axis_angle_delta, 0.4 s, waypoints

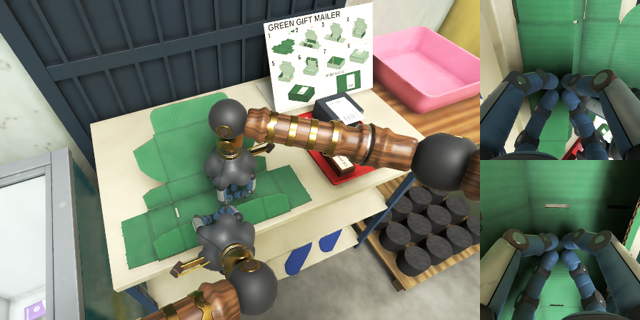R 743 -53 841, 1 0 -100, -59 81 0, 15, tips 0 -17 179, 17 0 179, 0 17 179, -17 0 179. L 667 40 873, 75 -12 -65, 56 63 54, 14, tips 0 17 179, 17 0 179, 0 -17 179, -17 0 179. Base. Camera 362 152 1530, 53 -32 -78, -53 -85 0

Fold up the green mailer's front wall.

right position: -0.2 0.0 -1.5; rotation: 0.28 0.95 -0.11 0.5; gripper: 3.3; thumb: 0.0 -0.8 0.4; index: 0.8 0.3 0.4; middle: 0.1 0.9 0.5; ring: -0.7 0.0 0.3
left position: -4.1 0.6 -0.1; rotation: -0.18 -0.98 0.04 9.7; gripper: 1.5; thumb: 0.0 0.0 0.0; index: 0.0 0.0 0.0; middle: 0.0 -0.1 0.0; ring: 0.0 0.0 0.0
base: 0.0 0.0 0.0
